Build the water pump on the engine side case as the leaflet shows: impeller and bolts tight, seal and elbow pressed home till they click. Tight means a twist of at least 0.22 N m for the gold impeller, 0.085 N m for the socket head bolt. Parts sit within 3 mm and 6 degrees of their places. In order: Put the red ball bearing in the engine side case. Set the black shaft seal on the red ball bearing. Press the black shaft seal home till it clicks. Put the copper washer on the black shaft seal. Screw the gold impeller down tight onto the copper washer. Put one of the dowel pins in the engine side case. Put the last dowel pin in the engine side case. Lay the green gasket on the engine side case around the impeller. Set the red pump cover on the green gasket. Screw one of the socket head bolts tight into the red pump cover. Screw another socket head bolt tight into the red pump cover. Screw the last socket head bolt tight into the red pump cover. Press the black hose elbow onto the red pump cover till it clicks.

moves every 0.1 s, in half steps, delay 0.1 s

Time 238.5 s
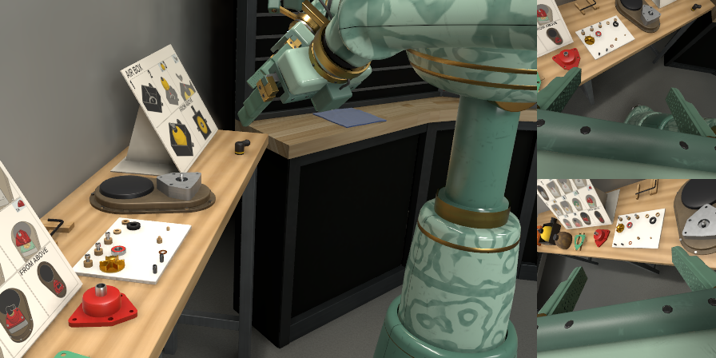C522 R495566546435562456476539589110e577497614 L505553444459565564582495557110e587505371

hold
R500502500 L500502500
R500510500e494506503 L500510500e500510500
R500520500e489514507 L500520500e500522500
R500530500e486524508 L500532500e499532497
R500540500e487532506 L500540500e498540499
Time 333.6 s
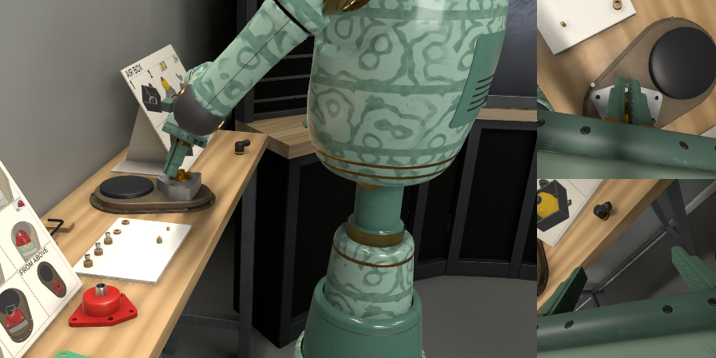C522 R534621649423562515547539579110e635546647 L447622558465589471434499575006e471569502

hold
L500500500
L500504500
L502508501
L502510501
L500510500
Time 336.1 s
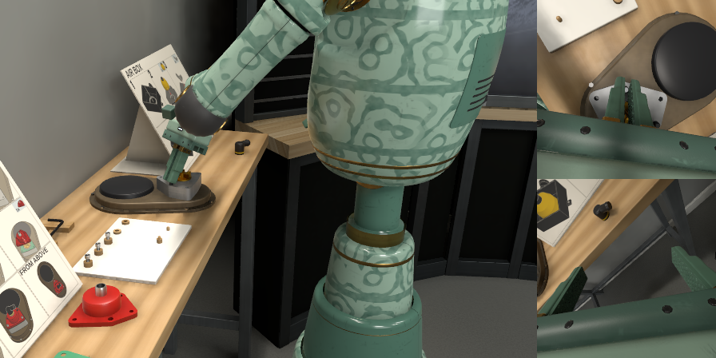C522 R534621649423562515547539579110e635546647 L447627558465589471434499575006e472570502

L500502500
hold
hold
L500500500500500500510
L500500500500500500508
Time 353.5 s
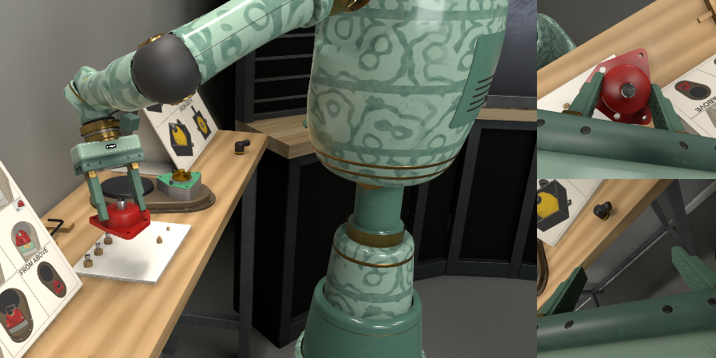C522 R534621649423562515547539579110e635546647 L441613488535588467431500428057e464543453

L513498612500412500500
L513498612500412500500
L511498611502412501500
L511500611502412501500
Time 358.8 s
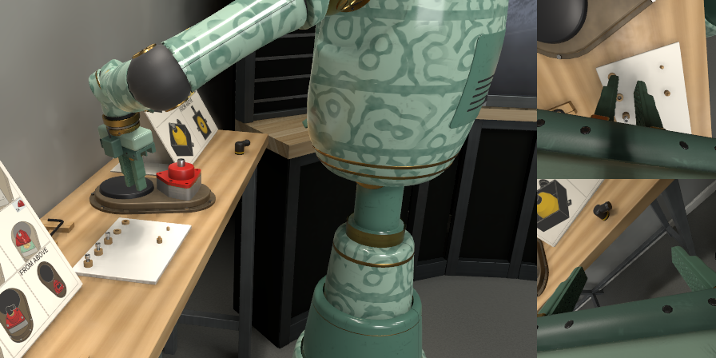C522 R534621649423562515547539579110e635546647 L433620525509599511576501435022e462546457

L459528411484518516500
L463534420485516514500
L476538446489510510500
L487534474
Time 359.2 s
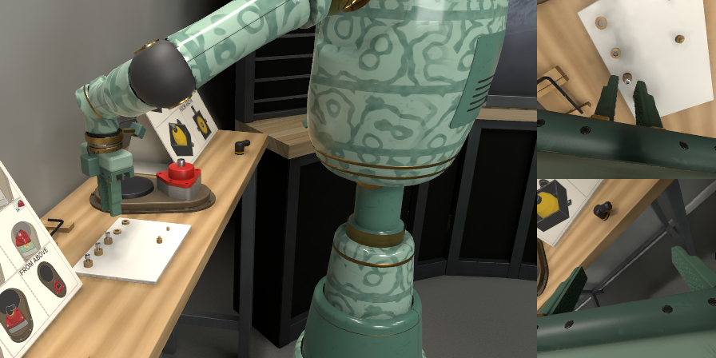C522 R534621649423562515547539579110e635546647 L426627509500600501568500427022e464545453

L497522494499502502500
hold
hold
L500500500
L499514497
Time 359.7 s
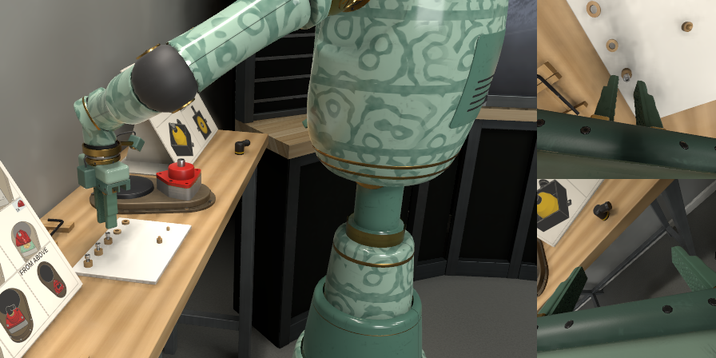C522 R534621649423562515547539579110e635546647 L426629508500600500568500426022e465546454

L499528497
L500530500
L500524500
L501512498
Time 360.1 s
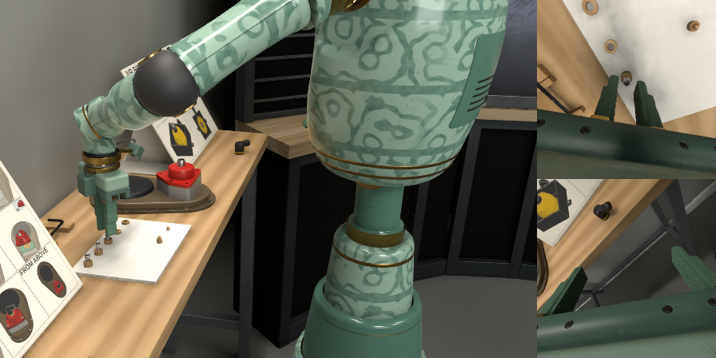C522 R534621649423562515547539579110e635546647 L425635508500600500568500426022e465549455

L501504498
hold
hold
L500500500500500500478
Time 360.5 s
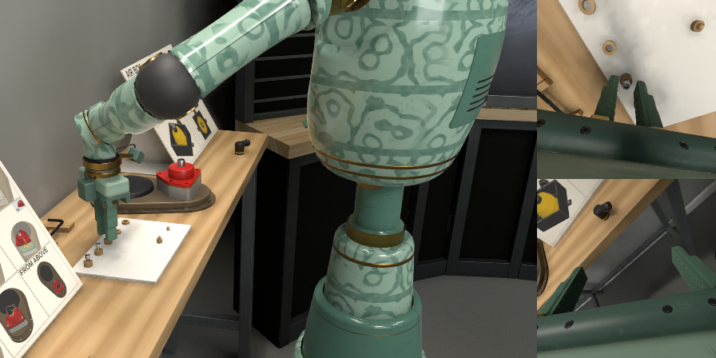C522 R534621649423562515547539579110e635546647 L425636508500600500568500426022e465549455

hold
hold
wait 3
L499470502
L501438503
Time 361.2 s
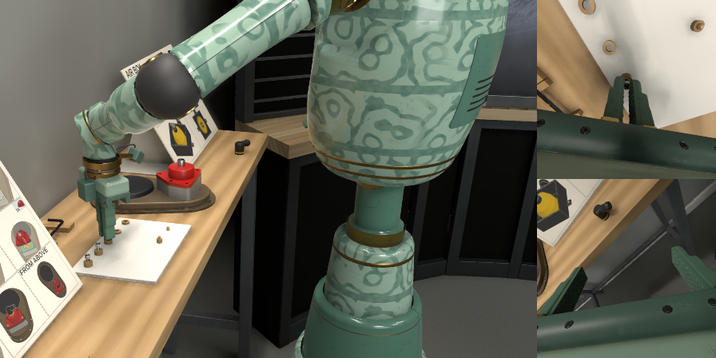C522 R534621649423562515547539579110e635546647 L426635508500600500568500426008e465548455

L503412506
L506406517
L511414544500502500500
L517434570
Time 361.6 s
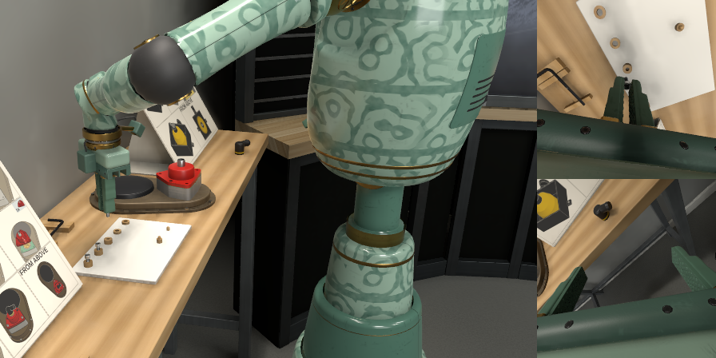C522 R534621649423562515547539579110e635546647 L426618510499600501568501426008e463541452

L522460589
L525478600
L526490601
L526494601
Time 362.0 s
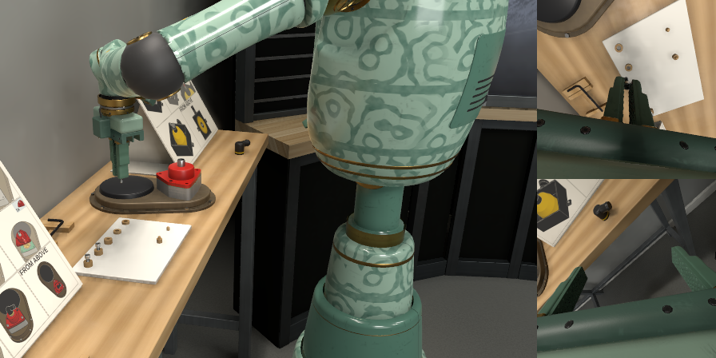C522 R534621649423562515547539579110e635546647 L431610529499600500567501426008e458545465

L526496601500502500500
L527496604
L525498603e497524593
L526506599
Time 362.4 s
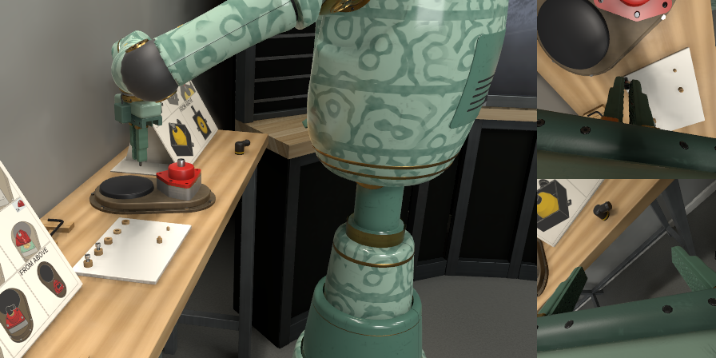C522 R534621649423562515547539579110e635546647 L436609551499600500567500425008e455550483

L524526586
L519544571
L511548541
L503542515502502501500
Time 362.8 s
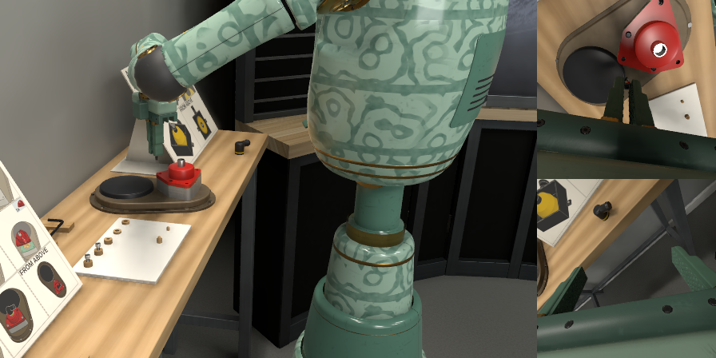C522 R534621649423562515547539579110e635546647 L440616568500600500567500425008e458555498

L500526500
hold
hold
hold
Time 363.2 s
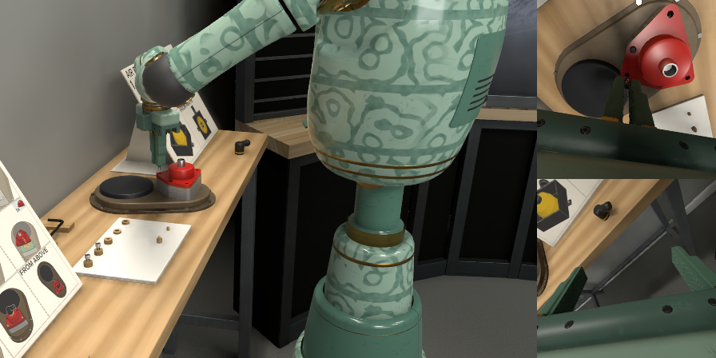C522 R534621649423562515547539579110e635546647 L440620569499600500566501425008e459556499

hold
L502502501
L503506502
L503508502
L500510500
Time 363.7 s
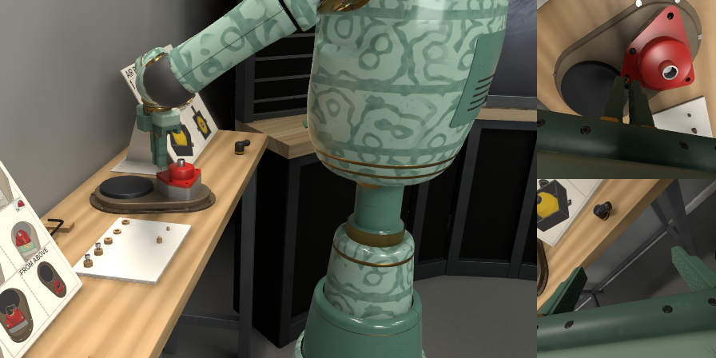C522 R534621649423562515547539579110e635546647 L441621569499600500566501425008e459557499

L500512500
L501512498
L501510498
L501510498
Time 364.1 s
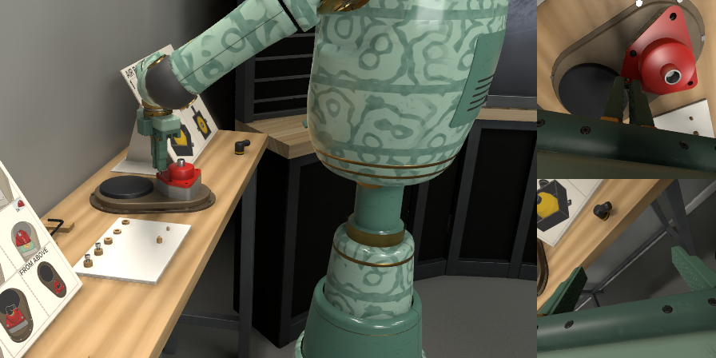C522 R534621649423562515547539579110e635546647 L440624569499600500566501425008e460558499

L500512500
L500510500
hold
hold
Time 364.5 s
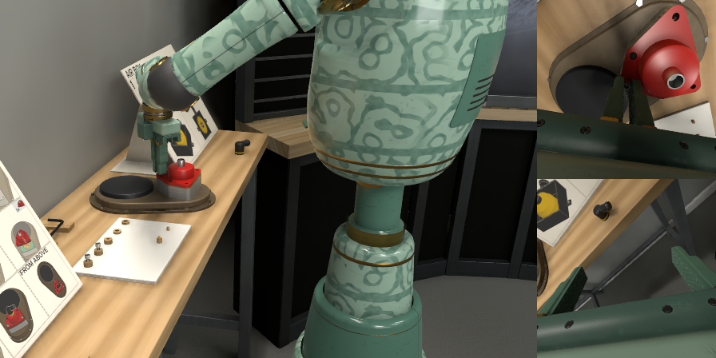C522 R534621649423562515547539579110e635546647 L441625569499600500566501425008e460558500

L500500500500516500500
L500500500500536500500
L500500500500568500500
L500500500500596500500
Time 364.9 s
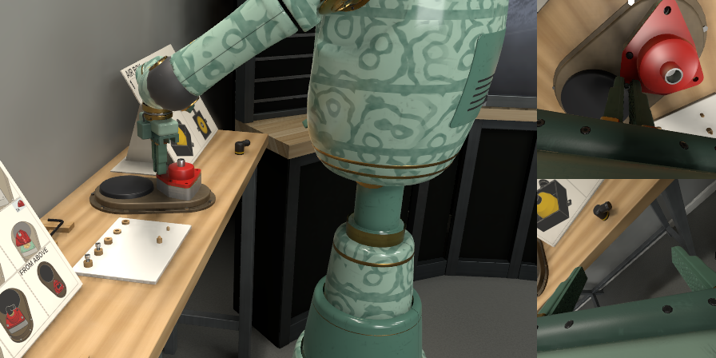C522 R534621649423562515547539579110e635546647 L440625569500600500544501410008e460558500

L500500500500612500500
L500500500500614500500
L501500498500614500500
L501500498500614500500
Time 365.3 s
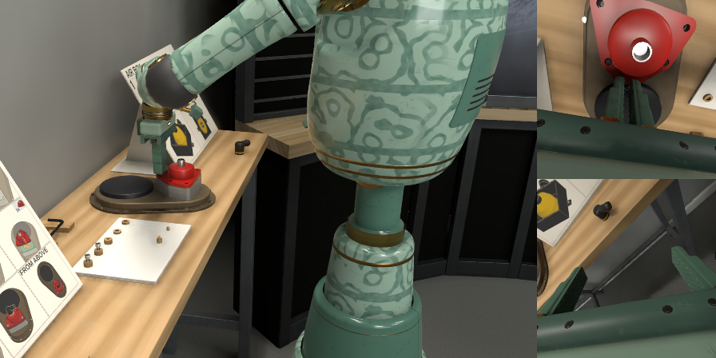C522 R534621649423562515547539579110e635546647 L440625570499600501465500406008e460557500

L501500498500614500500
L499500497499614502500
L500500496499614502500
L500500496499614502500
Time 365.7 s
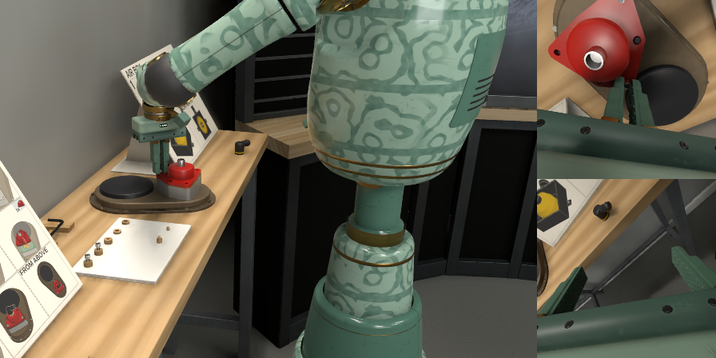C522 R534621649423562515547539579110e635546647 L441625570499600501407500462008e459556500

L499500495497614501500
L498500496497616501500
L498500496497616501500
L496500495499614502500
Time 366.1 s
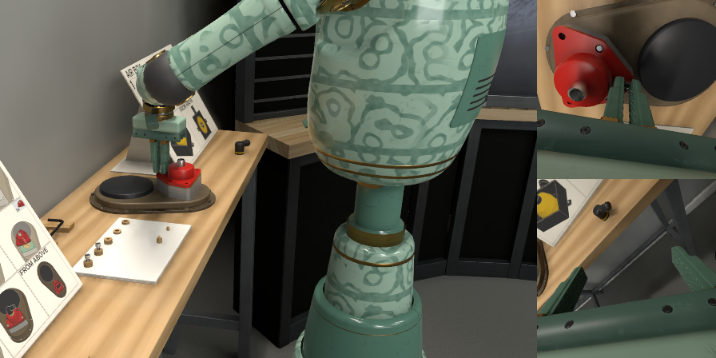C522 R534621649423562515547539579110e635546647 L441625570500600501410499543008e459556500

L496500495499614502500
L496500495499614502500
L495500497499614502500
L495500497499614502500
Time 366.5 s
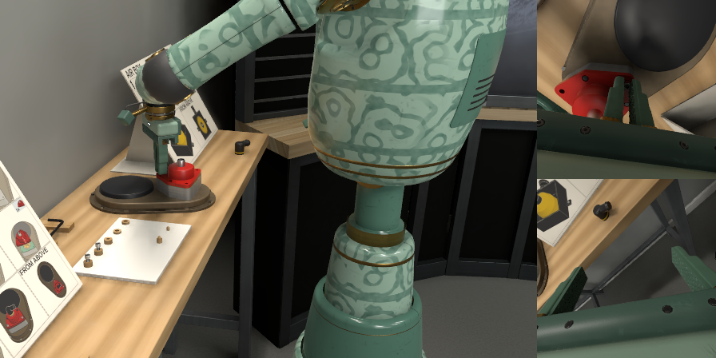C522 R534621649423562515547539579110e635546647 L441625570500600501471499596008e458555500

L495500497499614502500
L494500499499614502500
L494500499499614502500
L494500499501614503500
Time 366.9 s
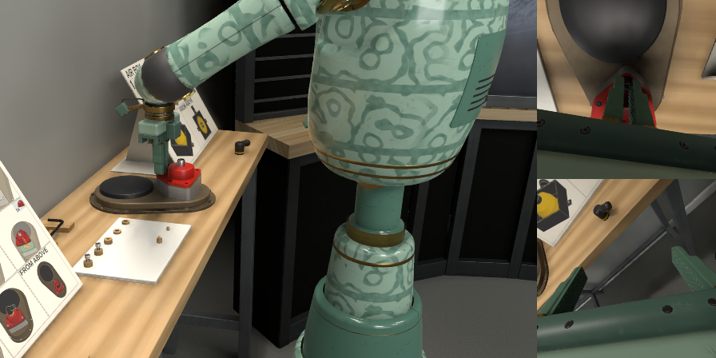C522 R534621649423562515547539579110e635546647 L441625569500600500551500586008e458554500

L494500499502614501500
L495500501500616500500
L495500501499614502500
L495500501501606503510
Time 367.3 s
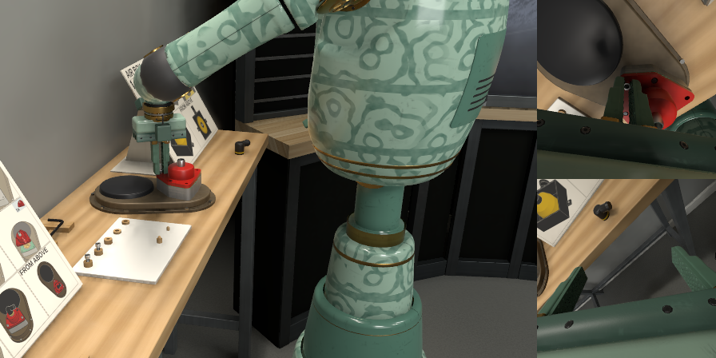C522 R534621649423562515547539579110e635546647 L441626569500600500598500521008e457554500

L496500502502568501504
L497500501500520500500
L500498500500460500500
L500498500500412500500
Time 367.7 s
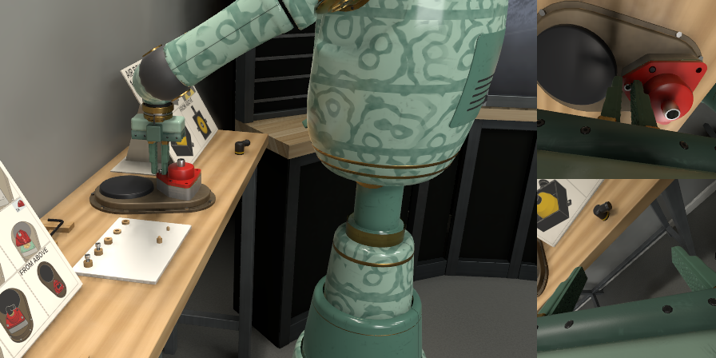C522 R534621649423562515547539579110e635546647 L441626569499600500600501503012e457554500

L499498502502392501500
L499498502502386501500
L500500500500388500500
L500500500500388500500
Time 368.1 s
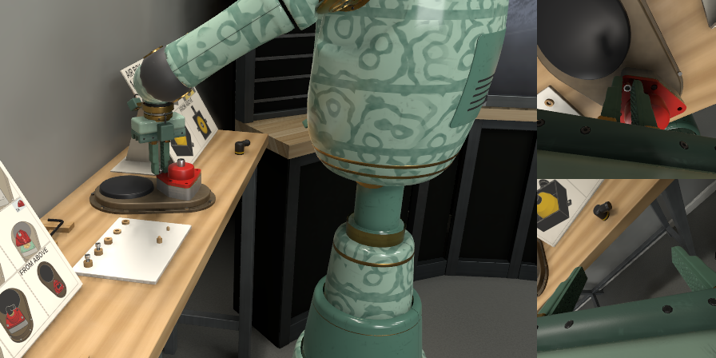C522 R534621649423562515547539579110e635546647 L441625569500600501568500574012e458554500

L500500500500388500500
L500498500500386500500
L501498498500388500500
L501498498500390500500
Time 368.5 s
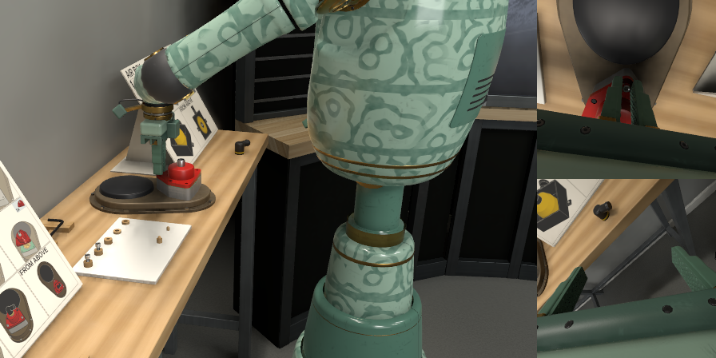C522 R534621649423562515547539579110e635546647 L440625569500600501493499600012e458555500

L501500498500388500500
L500500500500386500500
L500498500500388500500e498498503
L500498500500388500500
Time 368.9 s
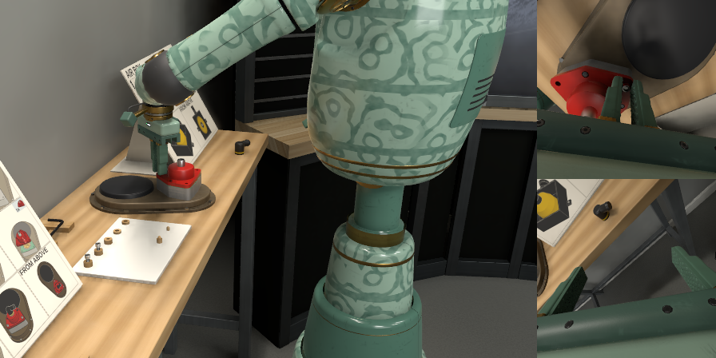C522 R534621649423562515547539579110e635546647 L440625569499600501423499564012e458555500

L500498500500386500500
L502498501500386500500
L502498501500388500500
L500498500500388500500
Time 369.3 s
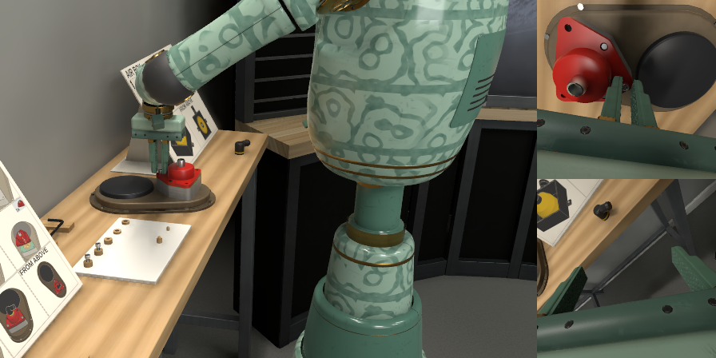C522 R534621649423562515547539579110e635546647 L441625569499600500401499487012e459556500

L500500500500388500500
L500500500500388500500
L501500498500388500500
L501500498500388500500
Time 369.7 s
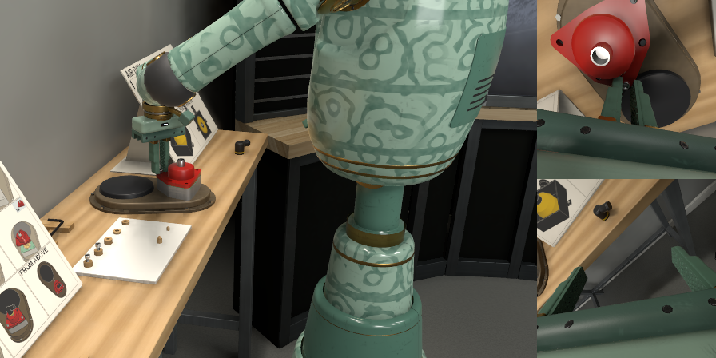C522 R534621649423562515547539579110e635546647 L441625569499600500442499419012e459557500

L500498500502390501500
L500498500502388501500
L499498497500386500500
L500498500500388500500
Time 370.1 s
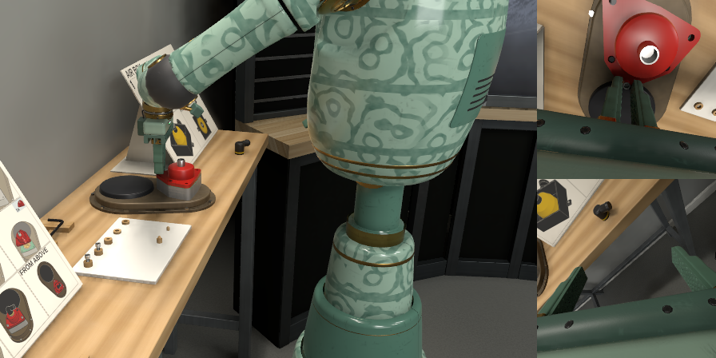C522 R534621649423562515547539579110e635546647 L440625569499600500519500402012e460558500

L500500500500388500500
L501500498502396501500
L501500498502432501500
L500498500500474500500
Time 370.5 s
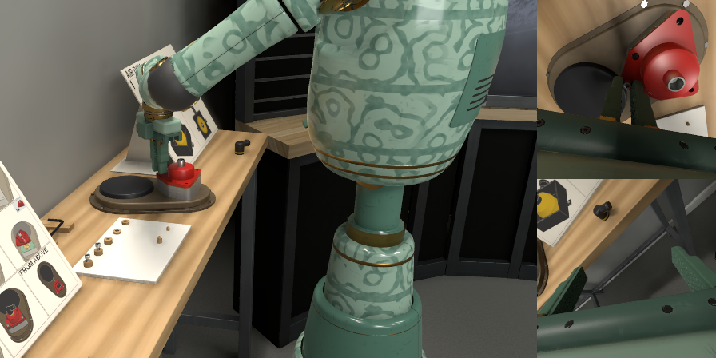C522 R534621649423562515547539579110e635546647 L440625569499600500577501436012e461559500

hold
L500498500500500500488
hold
hold
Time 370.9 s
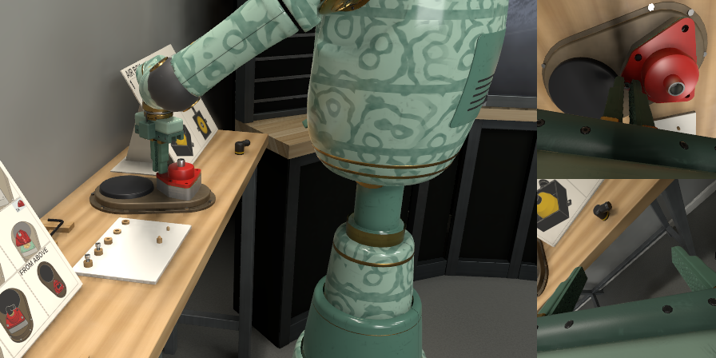C522 R534621649423562515547539579110e635546647 L441625569499600500578500438008e461558500

hold
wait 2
L500500500500546500500
L500500500500592500500
L500500500500612500500
